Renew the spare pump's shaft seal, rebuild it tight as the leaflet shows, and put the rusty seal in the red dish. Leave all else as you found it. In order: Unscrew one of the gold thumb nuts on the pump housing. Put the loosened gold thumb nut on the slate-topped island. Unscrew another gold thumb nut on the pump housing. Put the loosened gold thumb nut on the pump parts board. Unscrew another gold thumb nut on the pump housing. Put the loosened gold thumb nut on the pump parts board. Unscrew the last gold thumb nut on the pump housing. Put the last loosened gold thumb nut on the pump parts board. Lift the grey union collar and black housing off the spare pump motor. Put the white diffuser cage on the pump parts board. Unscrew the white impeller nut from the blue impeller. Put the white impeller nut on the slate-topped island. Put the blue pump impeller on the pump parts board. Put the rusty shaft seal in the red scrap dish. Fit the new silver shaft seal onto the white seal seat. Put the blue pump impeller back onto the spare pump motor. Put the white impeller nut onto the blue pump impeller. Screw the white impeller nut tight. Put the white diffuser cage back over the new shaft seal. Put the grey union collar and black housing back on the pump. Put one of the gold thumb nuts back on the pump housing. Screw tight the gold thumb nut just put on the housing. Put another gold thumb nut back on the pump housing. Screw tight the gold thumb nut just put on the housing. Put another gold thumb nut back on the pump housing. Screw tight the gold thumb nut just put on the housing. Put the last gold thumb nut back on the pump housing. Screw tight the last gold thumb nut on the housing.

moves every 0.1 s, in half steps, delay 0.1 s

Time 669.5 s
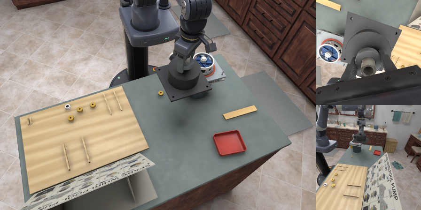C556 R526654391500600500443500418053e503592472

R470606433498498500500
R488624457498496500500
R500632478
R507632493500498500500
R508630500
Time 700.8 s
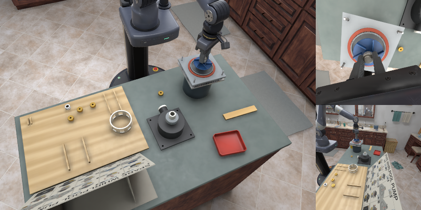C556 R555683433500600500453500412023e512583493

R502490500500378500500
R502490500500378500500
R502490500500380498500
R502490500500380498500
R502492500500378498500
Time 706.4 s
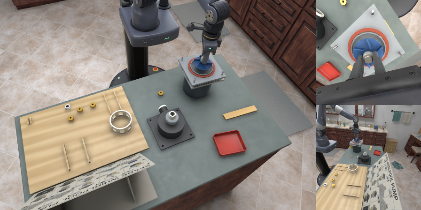C556 R555683433500600500481500598024e512583493

R498488500500380500500
R500490500500382500500
R500490500500382500500
R500490500500378500500
R500490500500378500500
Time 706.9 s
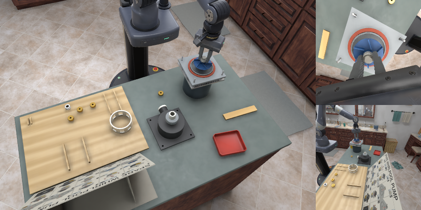C556 R555683433500600500403500525024e512582493

R500490500500380500500
R500490500500380500500
R500490500500382500500
R500490500500380500500
R500490500500380500500
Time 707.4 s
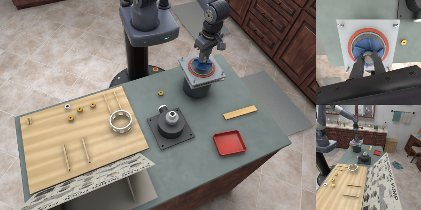C556 R555683433500600500435500424024e512582493

R500490500500378500500
R502490500500378500500
R502490500500380500500
R502490500500380500500
R502490500500378500500
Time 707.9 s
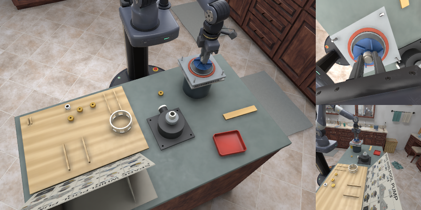C556 R555683433500600500540500408024e512583493

R502490500500378500500
R502490500500380500500
R502490502500380500500
R502490502500378500500
R500490502500378500500
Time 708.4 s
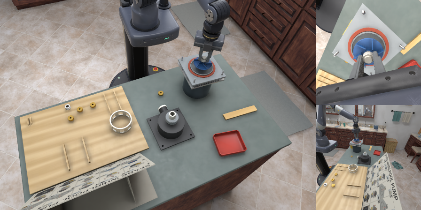C556 R555683433500600500600500496024e512583493

R500490502500406500500
R500490502500456500500
R500490502500488500500
hold
hold
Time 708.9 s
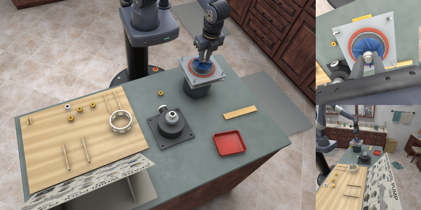C556 R555683433500600500592500539024e512582493

R500492502500502500510
hold
hold
R498500502
R498500502500524500500
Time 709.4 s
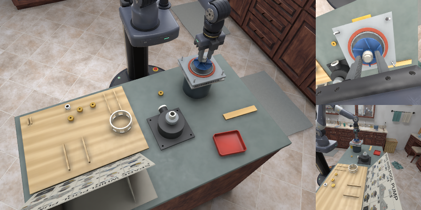C556 R555682433500600500592500538034e512582493

R498502502500566500500
R498504502500594500500
R498504502500604500500
R498502500500606500500
R498500500500606498500
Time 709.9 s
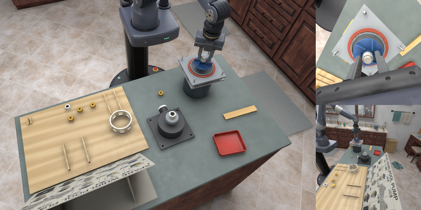C556 R555683433500600500591500459034e512583493

R498498502500606498500
R498498502500604500500
R498498502500606500500
R498500502500606500500
R498498502500606500500
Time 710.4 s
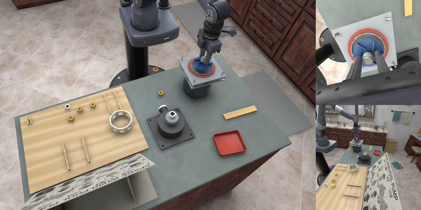C556 R555683433500600500517500401034e512583493

R498498500500606500500
R498498500500584500466
R498500502500540500500
hold
hold
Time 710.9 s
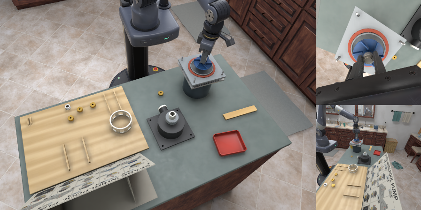C556 R555683433500600500460500408024e512583493

hold
hold
R498498502500476500500
R498494502500434500500
R498492502500406500500
R498490502500396500500
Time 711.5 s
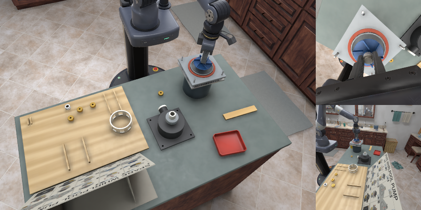C556 R555683433500600500491500400024e512583493

R498488500500394500500
R498488500500394500500
R498488500500394500500
R498488500500394500500
R498488500500394500500
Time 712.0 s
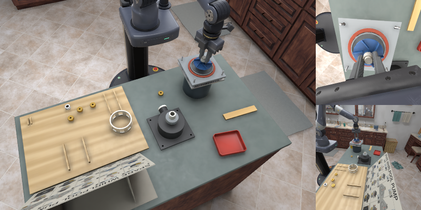C556 R555683433500600500578500437024e512582493

R498490500500394500500
R500490498500394500500
R500496500500394500500
R498500500500416500500
R500500500498460498500
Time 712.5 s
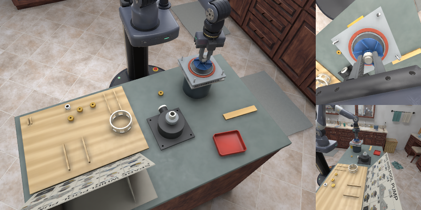C556 R555681433500600500596500529024e512582493

R500500500
R500500500500500500500
hold
hold
R500486500
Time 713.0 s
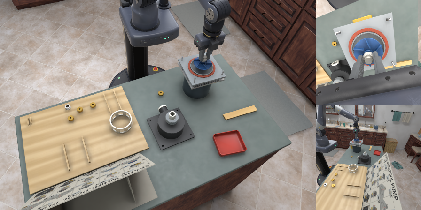C556 R555682433499600500592500539024e512582493

R500474500
R496464501500506500500
R490462498500516500500
R468460488500536500500
R442464475500558500500
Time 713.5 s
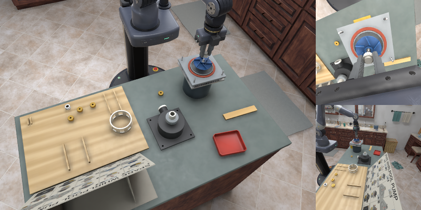C556 R554674432500600500595500531024e509581496

R418490462500582500500
R409522456500600500500
R414544457500610500500
R427552464500610500500
R437556470500610502500
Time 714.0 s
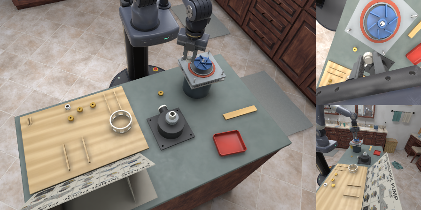C556 R533677421501600501585500448024e502581490

R444558473500612502500
R450558476498612502500
R451558479498612500500
R453562479500612500500
R455564479500610500500
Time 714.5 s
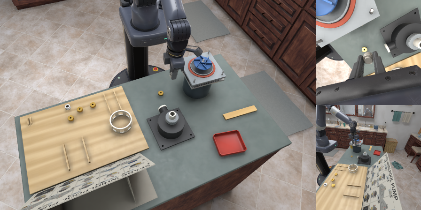C556 R519693414500600500497500400024e500587480

R455572479500610502500
R452580483500610500500
R458594486498606500500
R465604491498600500500
R480594496500580500500
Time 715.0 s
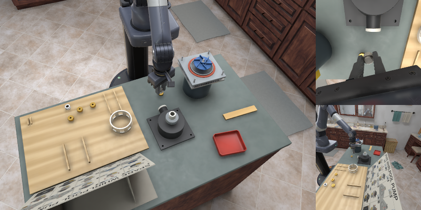C556 R507716409500600500414500450024e497597465

R490578500500560500500
R498554500498534502500
R500536502498514500500
R500518502
R498504502500500500500
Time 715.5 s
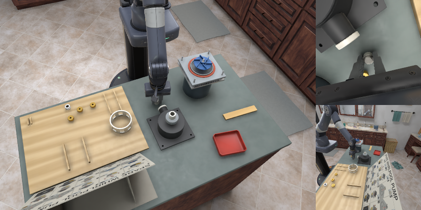C556 R505733409500600500401500486024e497605458

hold
hold
R500500502
R500500502500500500518
hold
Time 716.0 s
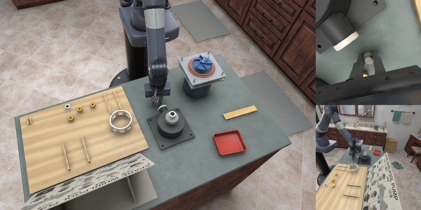C556 R505733409500600500401500486029e498605458

hold
hold
hold
hold
R500478502
R500456502
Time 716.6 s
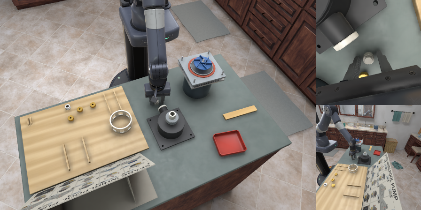C556 R505731409500600500401500486042e497604459

R500436502500496500500
R501420504500490500540
R505400505500486500540
R513384508500482500540
R522380512500478500540
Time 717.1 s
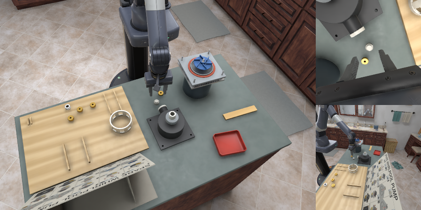C556 R506711409500600500402500478057e497595468

R533380518500474500535
R549388523502472500500
R562398530502470500500
R578414537500468500500
R591432546500470500500
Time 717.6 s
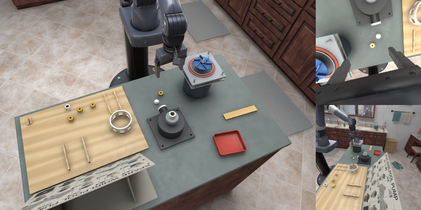C556 R519681415500600500411500454096e498583486

R603460550502472500500
R608486551502474500500
R603506548500480498500
R590516543500486498500
R567518533500490498500
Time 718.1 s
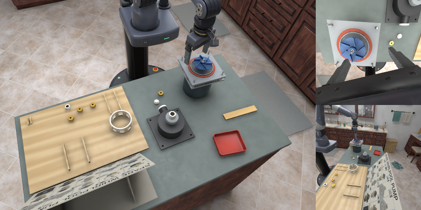C556 R549676430499600500425499434096e508581495

R545514523500492498500
R522508512
hold
hold
hold
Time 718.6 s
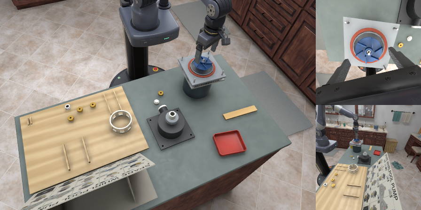C556 R555678433500600500427500431096e511582495

hold
hold
R496500499
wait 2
R498498502
hold
R498502502
R498520502
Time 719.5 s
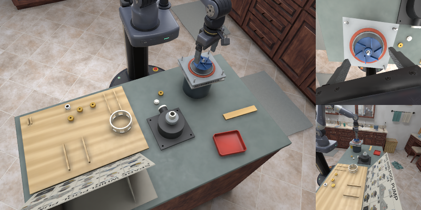C556 R555678433500600500427500431096e511582495

R498540502
R498546502
R500540502
R500524500
hold
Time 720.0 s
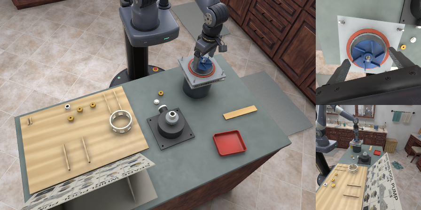C556 R555687433500600500427500431096e513583491

hold
R498498502500502500495
hold
R498498502500500500495
hold
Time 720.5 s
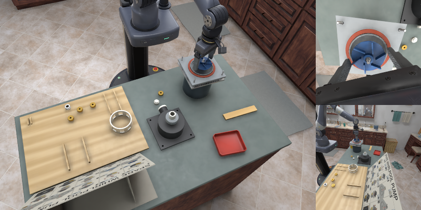C556 R555688433500600500427500432087e513584491

R498500502500500500495
hold
R498500500500500500495
R498498500
R498498502500500500495
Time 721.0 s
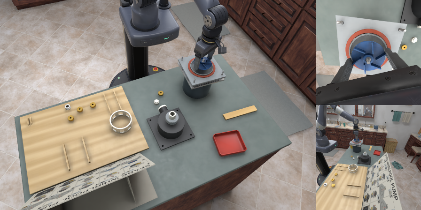C556 R555688433500600500427500432081e513584491

R498498502
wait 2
R498480502
R498460502
R496450501
R490446498500502500500
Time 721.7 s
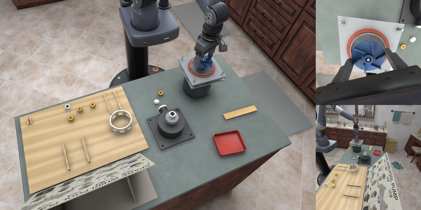C556 R555683433500600500427500432080e511582493

R466442487500508500500
R434442473500514500500
R402466461500518500500
R383494453500520500500
R375520452500524500500
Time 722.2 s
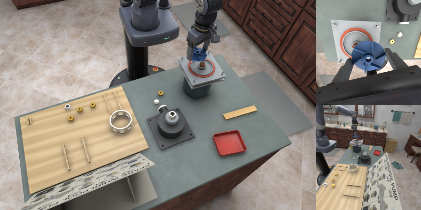C556 R539671426500600500420500440080e502580495

R377534452500526502500
R377542452500528502500
R379546453498532502500
R379548453498534502500
R381548451500536500500
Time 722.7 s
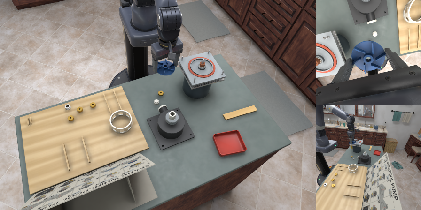C556 R510680414500600500408500460080e495582488

R383546451500536500500
R381548451500536502500
R381548451500536502500
R385548452498536502500
R385552452498534502500
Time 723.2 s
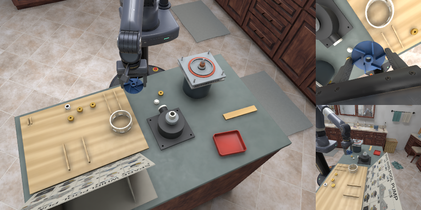C556 R474694398501600501400501497080e480593469

R387554450498530502500
R389560451500528502500
R391566453500526500500
R400576457498524500500
R414582461498520502500
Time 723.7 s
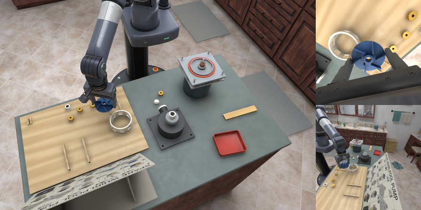C556 R444710385501600501403501524080e464613455

R440582472500516502500
R466576484500512502500
R487560493498506502500
R498540498
R502518500
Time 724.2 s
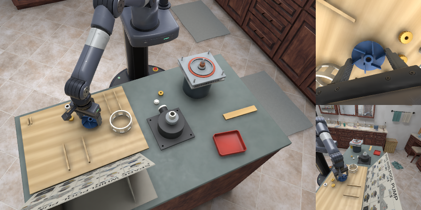C556 R433730380500600500406500534080e458629448

R502504500
hold
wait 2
R502500500500502500516
hold
hold
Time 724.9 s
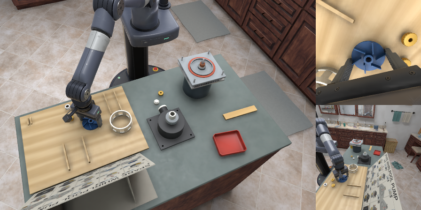C556 R433731379500600500406500535087e458629448

R502498502
hold
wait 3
R502498502
R504498503
hold
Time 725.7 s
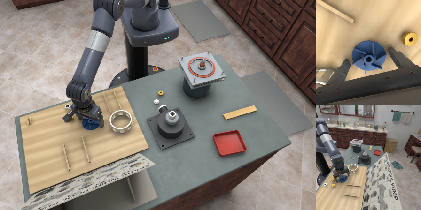C556 R433731380500600500406500535096e458629448

hold
hold
R500478502
R504454503500498500500
R517434509500494500500
R535424519500490500495
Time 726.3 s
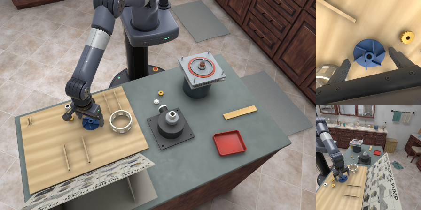C556 R434725380500600500406500534096e460623450

R562420528500486500500
R584420538500484500500
R602430544500482500495
R605438546500480500500
R609444547500476498495
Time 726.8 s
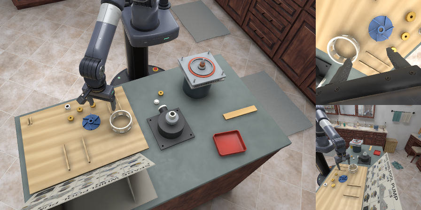C556 R451707387500600499402500522086e470606459

R609448549502474498500
R611452549502472500495
R613454550500470500500
R613452550500468498495
R613452548502468498500
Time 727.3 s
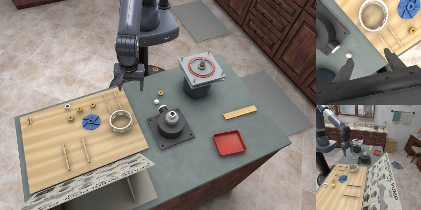C556 R481693400499600499400499497076e485590473

R611454547502470498495
R613454548500470500500
R613454550500470500495
R613454550500472498500
R611458547502474498495
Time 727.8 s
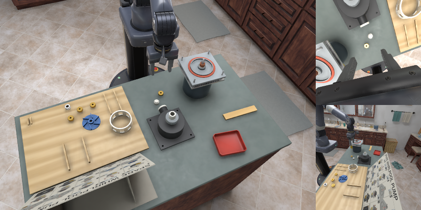C556 R514679415499600499406499466061e498581490

R615460550502476498500
R613470548500478498495
R615482548500480498500
R606506544500484500495
R587532537500486500500
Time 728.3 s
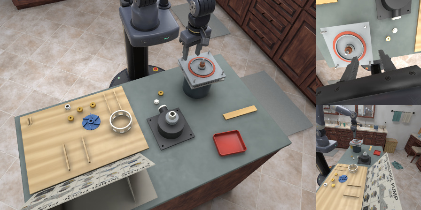C556 R542672427500600500414500449051e505580496

R556544525500490498495
R524542511500494498500
R506526503
hold
hold
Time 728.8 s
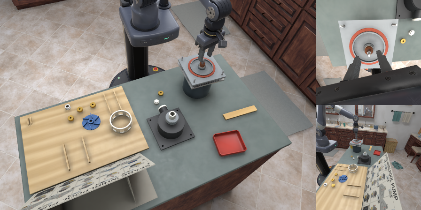C556 R556681433500600500419500442041e511582494

hold
hold
R496500499
hold
hold
hold
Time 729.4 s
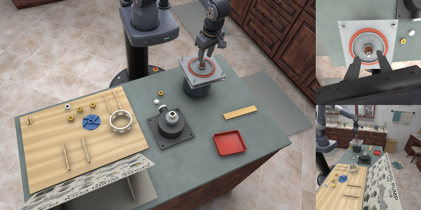C556 R555681433500600500418500442041e511582494

R498520502
R496540501
R496548501
R498540500
R500524502
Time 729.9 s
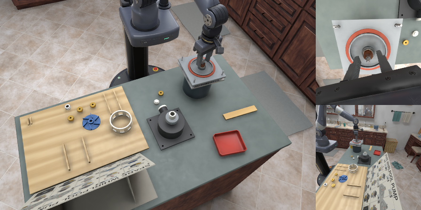C556 R555690433500600500418500442041e513584490

hold
hold
R498498500500500500460
hold
hold
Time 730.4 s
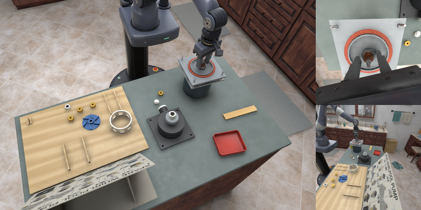C556 R555691433500600500418500442030e514585490

R498498502
hold
hold
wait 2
R498480502
R498462502
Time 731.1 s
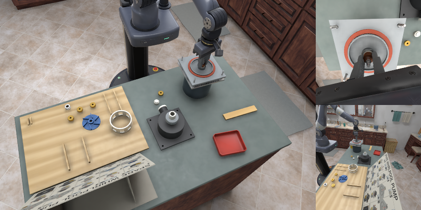C556 R555689433500600500418500442021e513584491

R498454502
R498456500
R499464496
R503476486498500498500
R511496461495504495500
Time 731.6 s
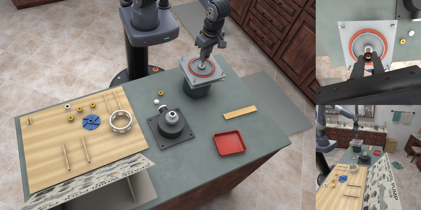C556 R555679431500600499418500442021e511582493

R522514437491508494500
R530528414487510492500
R533532400483510491500
R534534396482510488500
R536534397482510488500
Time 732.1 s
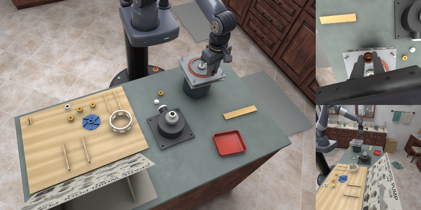C556 R563685411506599490414500448021e516589483

R535536399484510489500
R533540400483510491500
R533544400483508491500
R534548405481506490500
R531556410481500492500
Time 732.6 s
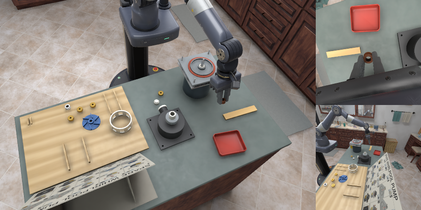C556 R574698382514595473410501456021e525609464

R530562416481494494500
R530560416481494492500
R527550420481494490500
R523536433485494491500
R515520454489496494500
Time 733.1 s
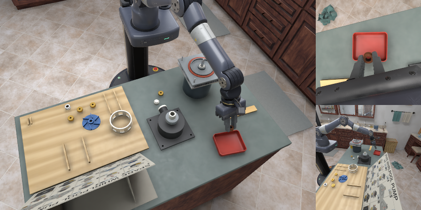C556 R582713360522589461413500452021e529631452

R508508477
hold
R498496502498500500500
R498498502
hold
